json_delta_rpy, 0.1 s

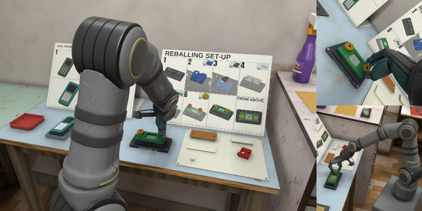R 472 108 45, -1 0 -100, 89 46 -1, 16, tips 12 24 104, 20 53 106, 5 53 105. Base. Camera -111 -244 504, 75 47 -46, 53 -85 -1

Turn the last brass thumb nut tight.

{"arm": {"position": {"x": 0.2, "y": 0.2, "z": 0.3}, "rotation": {"roll": 0.2, "pitch": 0.0, "yaw": -4.9}, "grip": 0.02}}
